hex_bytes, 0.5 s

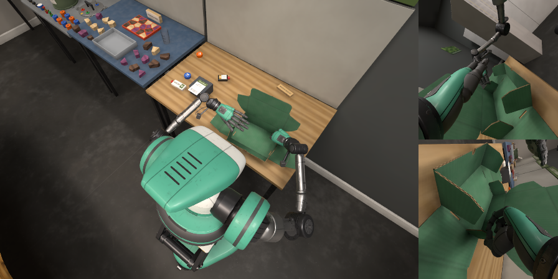R 348 1063 577, 32 84 45, -79 -3 61, 0, tips 16 41 103, 21 51 107, 7 44 68, -10 42 60, -22 40 55. L 102 995 641, 57 82 -8, -55 45 70, 30, tips 56 -103 75, 27 -143 97, 4 -153 103, -18 -144 98, -40 -122 85. Base. Camera 1124, -3 88 48, 100 4 0

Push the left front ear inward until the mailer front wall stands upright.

8047FA811800800800FFF7E477B8487E68838578018017BF8028147CD7F48167D890A99CB4D7E27D5796B0C80280A7F6800800800800800800800800800800800800800800800
